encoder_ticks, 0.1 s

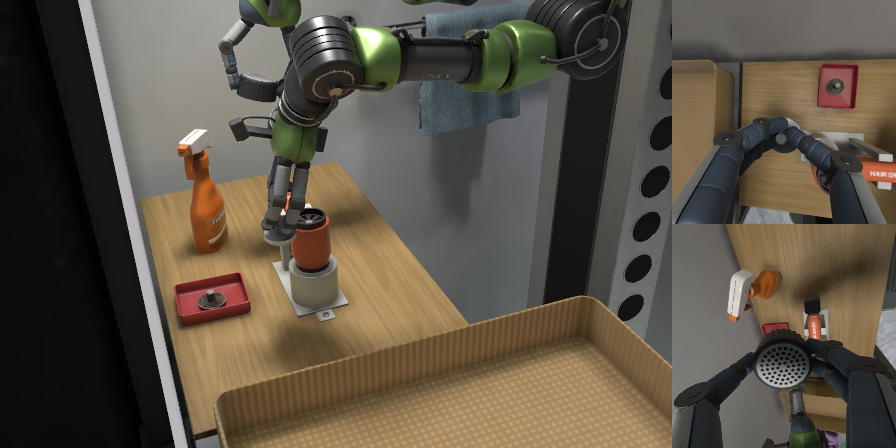R joints -27 -1 117 -26 -65 -141, 532 -47 300, 29 11 -95, -95 17 -27, 50, tips 0 -36 145, 12 30 146, -12 31 145. L joints -1 9 91 33 -87 78, 586 170 190, 33 11 -94, -11 -98 -15, 1, tips 0 10 145, 12 -5 145, -12 -13 147. Torso joints 765. Base. Camera 805 982 677, -30 -81 -51, -93 38 -5
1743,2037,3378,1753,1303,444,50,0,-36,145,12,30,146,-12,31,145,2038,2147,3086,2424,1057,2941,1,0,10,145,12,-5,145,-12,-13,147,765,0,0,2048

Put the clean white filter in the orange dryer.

1742,2037,3378,1753,1303,444,35,0,-1,134,12,2,136,-12,3,136,2001,2073,3222,2423,1006,2977,0,0,7,143,12,-4,145,-12,-8,145,765,0,0,2048
